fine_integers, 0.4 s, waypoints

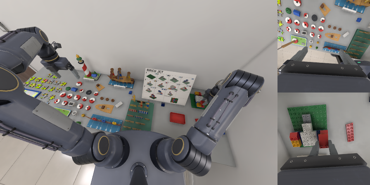R 461 -538 96, 0 0 -100, -99 12 0, 31. L 416 454 398, 0 0 -100, 0 -100 0, 110. Base. Camera 44 4 806, 56 3 -83, 6 -100 0
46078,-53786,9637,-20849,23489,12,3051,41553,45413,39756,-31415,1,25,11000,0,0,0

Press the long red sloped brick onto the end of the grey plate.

50167,-61983,8831,-20712,23595,-129,0,41556,45411,39755,-31411,0,17,11000,10,22,3
